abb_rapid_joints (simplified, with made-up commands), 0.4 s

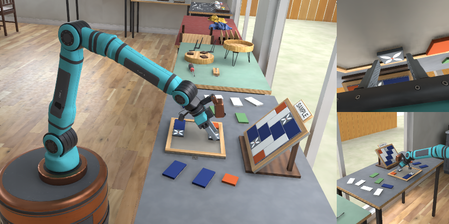R joints 19 9 102 21 32 -31, 835 -221 30, 62 -2 -78, 2 100 0, 58. Camera 684 -1448 710, -4 90 -44, 100 7 6
MoveAbsJ [18.9,9.4,102.4,20.6,32.4,-31.5], v10, fine, tool0;
g_MoveTo 57.8;

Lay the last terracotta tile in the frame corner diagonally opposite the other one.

MoveAbsJ [19.0,9.2,101.7,20.0,33.2,-30.6], v10, fine, tool0;
g_MoveTo 54.8;
